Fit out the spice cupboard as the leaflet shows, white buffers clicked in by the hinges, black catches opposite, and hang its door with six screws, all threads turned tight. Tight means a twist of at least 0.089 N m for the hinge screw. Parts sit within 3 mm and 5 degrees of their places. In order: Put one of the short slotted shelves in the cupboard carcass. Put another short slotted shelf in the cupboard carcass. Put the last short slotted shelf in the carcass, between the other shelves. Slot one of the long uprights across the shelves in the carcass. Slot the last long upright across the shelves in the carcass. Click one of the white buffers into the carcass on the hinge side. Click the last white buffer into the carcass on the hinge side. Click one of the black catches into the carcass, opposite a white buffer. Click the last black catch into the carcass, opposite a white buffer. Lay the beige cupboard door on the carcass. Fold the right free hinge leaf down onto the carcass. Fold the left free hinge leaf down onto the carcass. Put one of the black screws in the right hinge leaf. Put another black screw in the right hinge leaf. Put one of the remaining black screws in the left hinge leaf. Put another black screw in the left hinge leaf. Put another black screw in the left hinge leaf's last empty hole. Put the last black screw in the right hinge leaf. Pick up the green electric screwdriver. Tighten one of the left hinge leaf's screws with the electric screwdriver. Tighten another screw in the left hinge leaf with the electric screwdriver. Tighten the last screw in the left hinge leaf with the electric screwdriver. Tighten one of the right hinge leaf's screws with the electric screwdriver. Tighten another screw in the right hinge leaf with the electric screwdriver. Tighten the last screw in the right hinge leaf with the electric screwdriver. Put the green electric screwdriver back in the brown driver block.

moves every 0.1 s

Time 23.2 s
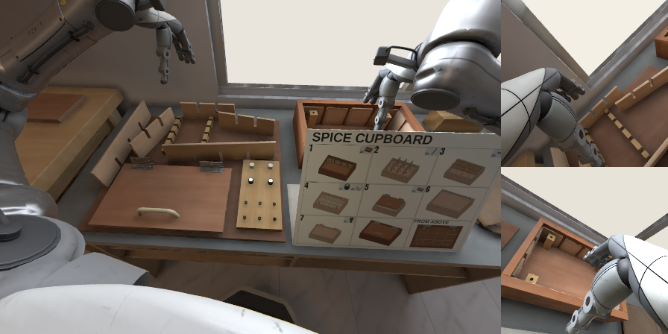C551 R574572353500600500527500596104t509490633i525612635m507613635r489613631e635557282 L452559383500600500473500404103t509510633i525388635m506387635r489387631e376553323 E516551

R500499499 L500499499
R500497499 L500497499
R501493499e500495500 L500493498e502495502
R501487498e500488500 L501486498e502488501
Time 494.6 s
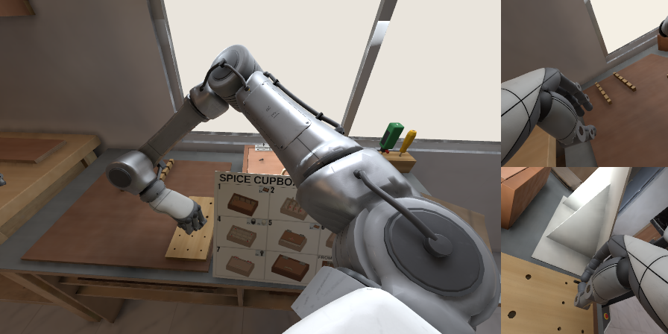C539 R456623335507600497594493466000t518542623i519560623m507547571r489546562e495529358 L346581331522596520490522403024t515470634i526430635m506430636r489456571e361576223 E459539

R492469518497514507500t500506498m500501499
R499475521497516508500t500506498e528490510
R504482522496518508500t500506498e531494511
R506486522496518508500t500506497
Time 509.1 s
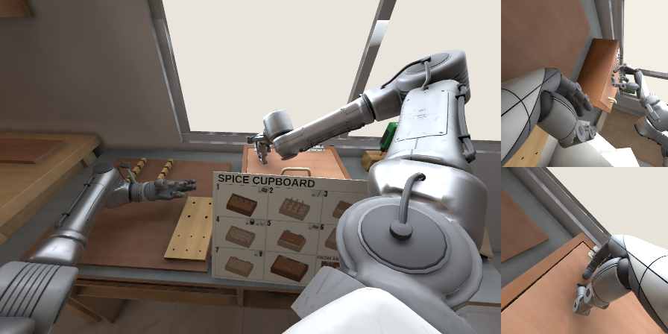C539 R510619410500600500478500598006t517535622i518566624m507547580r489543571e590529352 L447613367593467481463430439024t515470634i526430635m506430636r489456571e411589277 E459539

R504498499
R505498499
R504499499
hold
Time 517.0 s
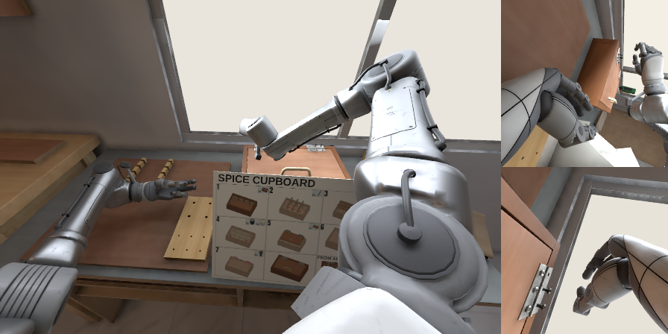C539 R507604436546551573415500553005t517535622i518567624m507545579r489543572e576531360 L447613367593467481463430439024t515470634i526430635m506430636r489456571e411589276 E459539

Rm500501501
R499499499500499500500
R496501503499498502500m500501501
R494504509497497504500
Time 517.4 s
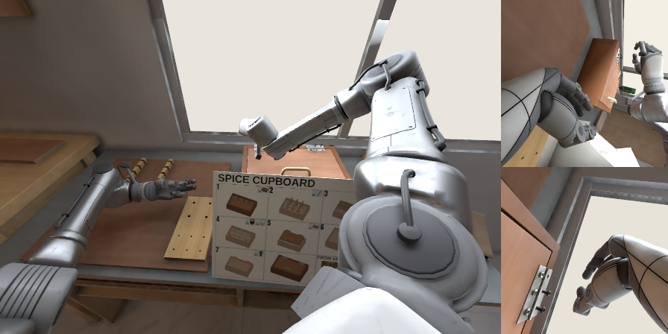C539 R505605438544553573415499552005t517535622i518567624m507547580r489543572e576531360 L447613367593467481463430439024t515470634i526430635m506430636r489456571e411589276 E459539

R491507514495495506500e492502504
R489508517494494507500e492502504
R488509519492492508500e492502504
R488509520490491509500e491505505
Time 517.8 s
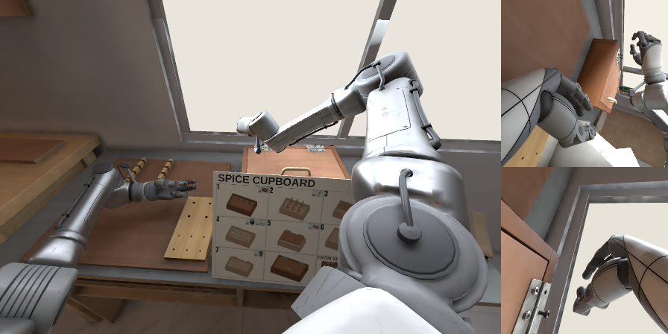C539 R501609445531564570410495544006t517535622i518567624m507547580r489543572e574532361 L447613367593467481463430439024t515470634i526430635m506430636r489456571e411589276 E459539

R489509520489490510500e491505505
R492509519487489510500e491507505
R495508516485489508500e490507505
R499505512483490507500
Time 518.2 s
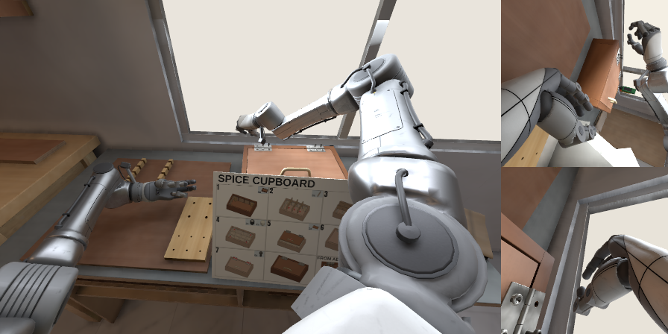C539 R497615453513579559406492532006t517535622i518567624m507547580r489543572e571534362 L447613367593467481463430439024t515470634i526430635m506430636r489456571e411589276 E459539

R503502507482491506500
R507500503481492505500e490508504
R511497499482493503500e489510506
R515497496482494501500e489509505
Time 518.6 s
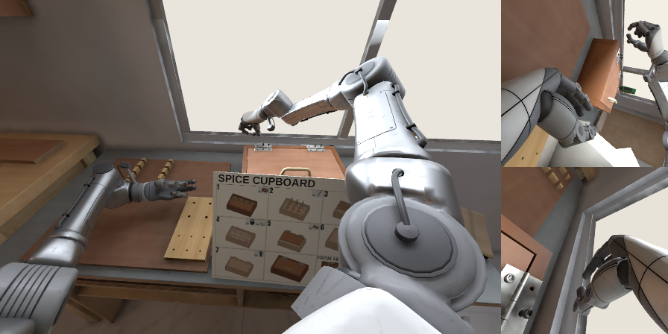C539 R500615453503593538403494524006t517535622i518567624m507547580r489543572e568535364 L447613367593467481463430439024t515470634i526430635m506430636r489456571e411589276 E459539

R514494494483495501500e488507505
R514493493485497500500e488506505
R513493492487498499500e491508504
R511493493490499499500
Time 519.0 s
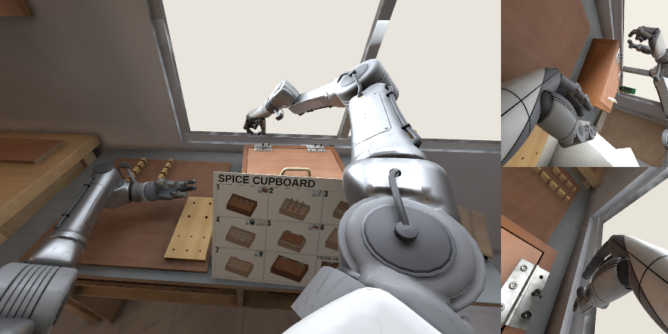C539 R505614450502598518402498520006t517535622i518567624m507547580r489543572e565536365 L447613367593467481463430439024t515470634i526430635m506430636r489456571e411589276 E459539

R508495494493499499500
hold
R501498497
hold
hold
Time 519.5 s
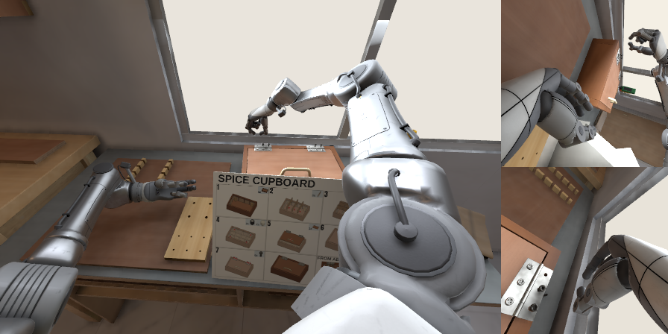C539 R507613449502599514402500520006t517535622i518567624m507547580r489543572e565537365 L447613367593467480463430439024t515470634i526430635m506430636r489456571e411589276 E459539

hold
R499506495495497500500t499497500i499503500
R498514493491495501500
R498520493491495501500
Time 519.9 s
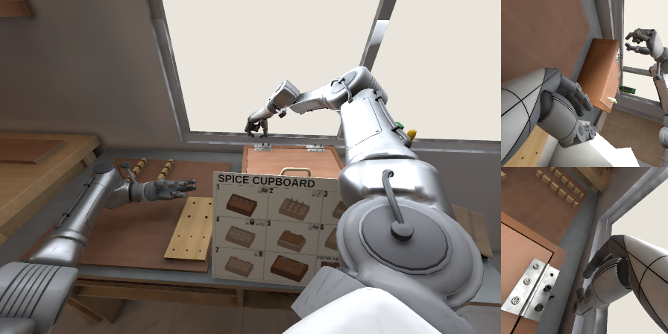C539 R506617448501600506401500515009t517533622i518570624m507547581r489543572e562540366 L447613367593467481463430439024t515470634i526430635m506430636r489456571e411589276 E459539

R499521494494497500500i500501500
R500524495497498500500t500499500
R500526497
R501529498
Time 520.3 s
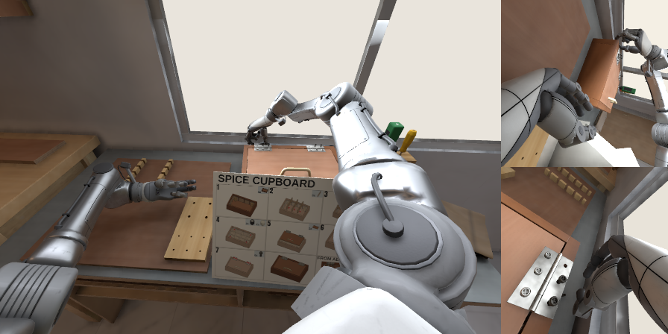C539 R506628447501600502401501513011t517532622i518570624m507547581r489543572e557549368 L447613367593467481463430439024t515470634i526430635m506430636r489456571e411589276 E459539

R500530498
R500530498
R500528497
R500522497
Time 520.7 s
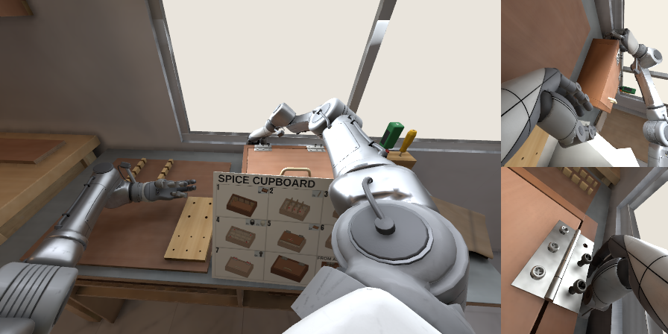C539 R506641446501600502401501513011t517532622i518570624m507547581r489543572e555559368 L447613367593467481463430439024t515470634i526430635m506430636r489456571e411589276 E459539

R500515497
R500507498
hold
hold
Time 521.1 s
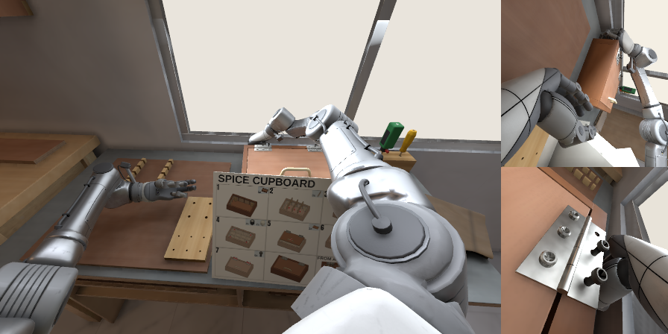C539 R506644447501600502401501513011t517532622i518570624m507547581r489543572e553563368 L447613367593467481463430439024t515470634i526430635m506430636r489456571e411589276 E459539

hold
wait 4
R501497496
hold
hold
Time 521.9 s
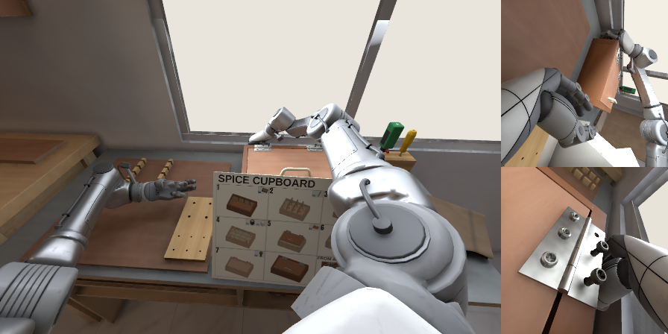C539 R507644447501600502401501513011t517532622i518570624m507547581r489543572e554562368 L447613367593467480463430439024t515470634i526430635m506430636r489456571e411589276 E459539

hold
R499501497
R499503497
R499503497501500500500
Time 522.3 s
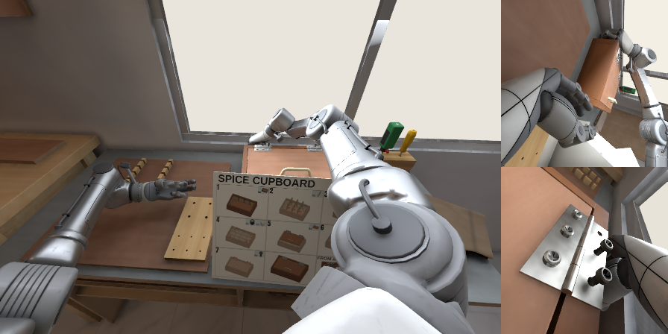C539 R506645446501600502401501513011t517532622i518570624m507547581r489543572e554563368 L447613367593467481463430439024t515470634i526430635m506430636r489456571e411589276 E459539

hold
R500499498
hold
hold
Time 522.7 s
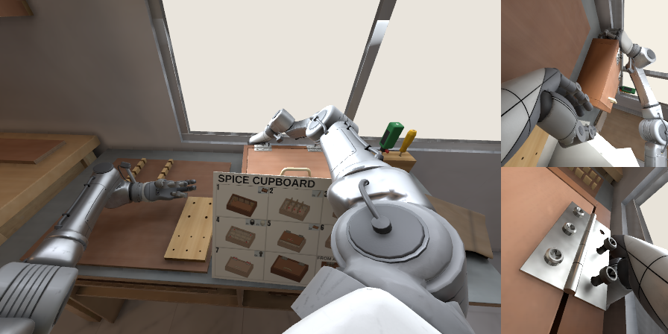C539 R506645447501600503401500513011t517532622i518570624m507547581r489543572e554563368 L447613367593467481463430439024t515470634i526430635m506430636r489456571e411589276 E459539

hold
Rt500502500i500499500
Rt501505500i500496500
Rt501505500
Rt501505500i501496500
Rt501505500i501496500
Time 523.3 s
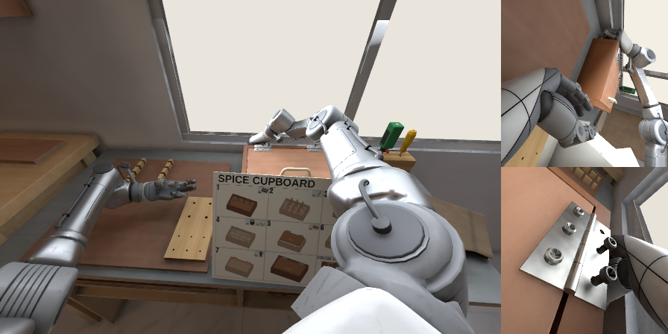C539 R506645447501600503401500513004t517537622i518566624m507547580r489543572e554563368 L447613367593467480463430439024t515470634i526430635m506430636r489456571e411589276 E459539

Rt501505500i501496500
Rt501505500i500496500
Rt501505500i500496500
Rt501505500i500496500
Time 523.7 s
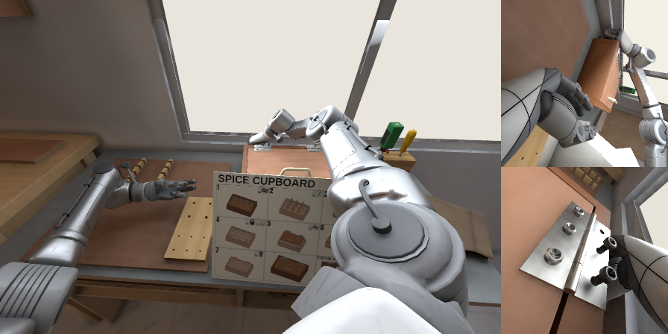C539 R506645447501600503401500513000t518543622i519562624m507547580r489543572e554563368 L447613367593467480463430439024t515470634i526430635m506430636r489456571e411589276 E459539

Ri500496500
Ri500495500
Rt500503499i500497499m500500499r500500499
Rt501506498i501495497m500500497r500500497
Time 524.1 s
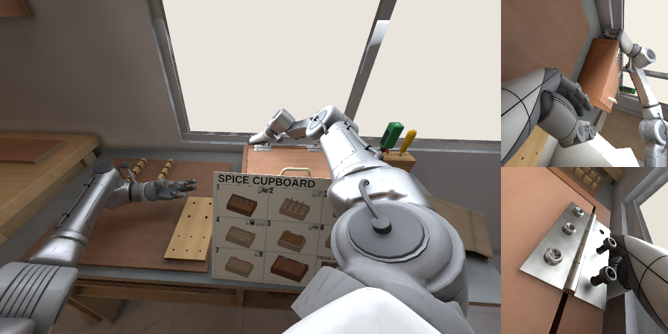C539 R506645447501600503401500513000t519545623i519559625m507547580r489543572e554563368 L447613367593467480463430439024t515470634i526430635m506430636r489456571e411589276 E459539

Rm500500496
Ri501494497r500500497
Rm500500497r500500497
Rm500500497r500500497
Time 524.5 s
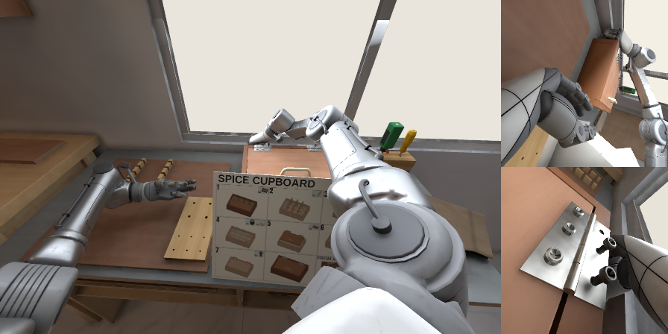C539 R506645447501600503401500513000t519546623i519559624m507547576r489543568e554563368 L447613367593467480463430439024t515470634i526430635m506430636r489456571e411589276 E459539

Rm500500497r500500497
Rm500500497r500501497
Rm500500497
Rm500500497r500501498
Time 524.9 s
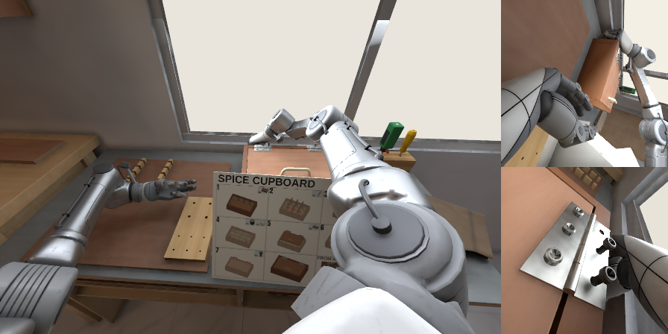C539 R506645447501600503401500513000t519546623i519559624m507547572r489544564e554563368 L447613367593467480463430439024t515470634i526430635m506430636r489456571e411589276 E459539

Rm500501498r500501498
Rm500501498
Rr500501499
R500498497
R500497497
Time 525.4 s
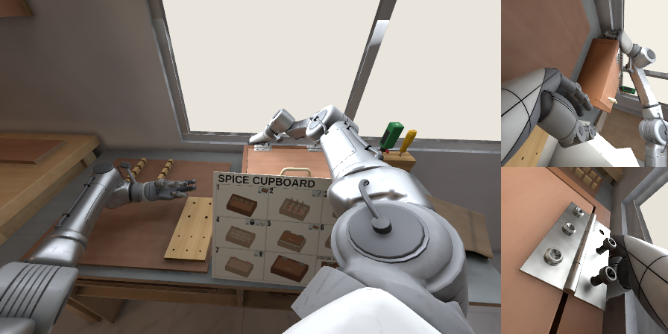C539 R506645447501600503401500513000t519546623i519559624m507548569r489545562e554563368 L447613367593467480463430439024t515470634i526430635m506430636r489456571e411589276 E459539

R500495497
R500494497
R500492498
R500490498
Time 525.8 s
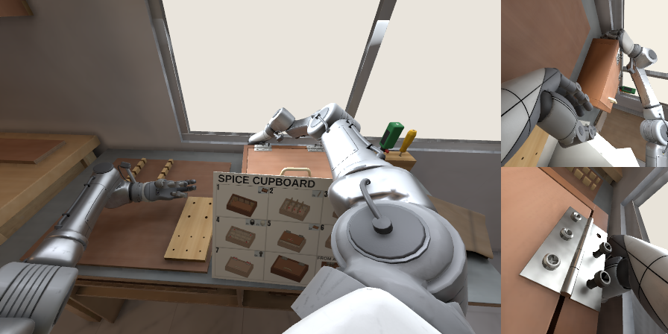C539 R506644446501600503401501513000t519546623i519558624m507548569r489546562e554562368 L447613367593467480463430439024t515470634i526430635m506430636r489456571e411589276 E459539

R500486497
R500483497
R501479498
R500478497
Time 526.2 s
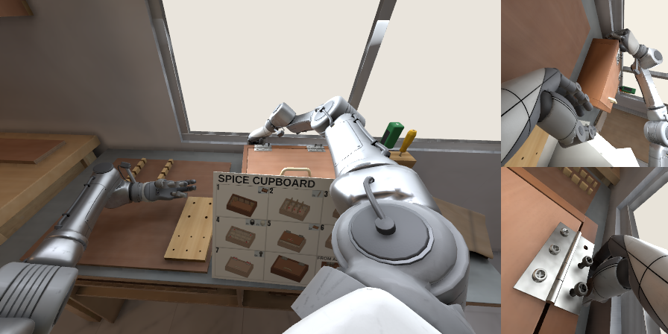C539 R506638447501600503401501513000t519546623i519558624m507548569r489546562e556557368 L447613367593467480463430439024t515470634i526430635m506430636r489456571e411589276 E459539

R500478497t500503499i500497499
R500479498m499500502r500500502
R500481498i501497498m499499503
R500485498t501502498i501497498r500499502
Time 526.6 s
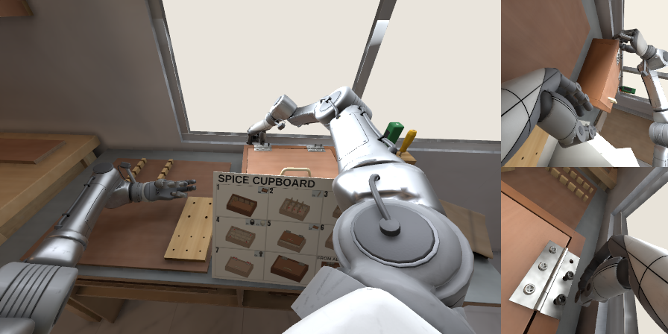C539 R506630446501600503401500513000t519546623i519559624m507548571r489546563e558551368 L447613367593467480463430439024t515470634i526430635m506430636r489456571e411589276 E459539

R500491498m500500502r500499502
hold
Rm500500501
R500499497m500500501
